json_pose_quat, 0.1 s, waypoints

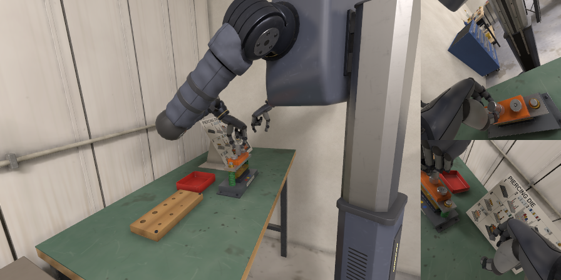R 431 -251 1014, -1 -4 -100, 76 65 -3, 25, tips 15 19 124, 15 75 125, 7 44 74, -10 41 66, -21 39 60. L 353 3 993, 0 0 -100, 79 61 0, 9, tips 15 -30 124, 15 -65 125, 6 -44 66, -10 -41 58, -21 -40 53. Base. Camera -240 598 1206, 78 -59 -21, -62 -78 -8
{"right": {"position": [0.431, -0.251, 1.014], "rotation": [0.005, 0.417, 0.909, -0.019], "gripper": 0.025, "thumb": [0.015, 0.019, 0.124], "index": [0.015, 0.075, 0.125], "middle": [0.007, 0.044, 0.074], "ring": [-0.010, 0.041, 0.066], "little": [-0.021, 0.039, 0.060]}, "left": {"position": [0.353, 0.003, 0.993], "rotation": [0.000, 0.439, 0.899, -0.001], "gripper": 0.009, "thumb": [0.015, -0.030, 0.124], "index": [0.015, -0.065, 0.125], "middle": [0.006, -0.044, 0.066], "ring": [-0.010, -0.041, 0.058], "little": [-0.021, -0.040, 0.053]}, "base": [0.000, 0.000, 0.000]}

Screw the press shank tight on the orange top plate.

{"right": {"position": [0.431, -0.250, 1.014], "thumb": [0.015, 0.019, 0.125], "middle": [0.006, 0.044, 0.074], "ring": [-0.010, 0.040, 0.065], "little": [-0.021, 0.039, 0.059]}, "left": {"position": [0.352, 0.003, 0.994], "rotation": [0.001, 0.705, 0.709, -0.002], "gripper": 0.000, "thumb": [0.016, -0.041, 0.120], "index": [0.016, -0.054, 0.122], "middle": [0.006, -0.045, 0.063], "ring": [-0.010, -0.042, 0.056], "little": [-0.021, -0.041, 0.052]}}
